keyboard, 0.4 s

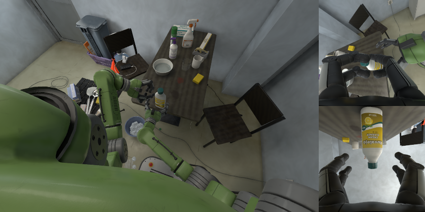R -12 695 395, 23 35 91, -97 0 24, 108, tips 18 -62 147, 18 62 147, -18 62 147, -18 -62 147. L -37 568 387, 78 62 10, -33 54 -77, 0, tips 0 0 147, 18 -11 108, -18 -11 108, -18 11 109. Camera 874, 0 88 48, 100 0 0

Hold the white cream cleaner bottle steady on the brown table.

R> f49 L> a1 f49
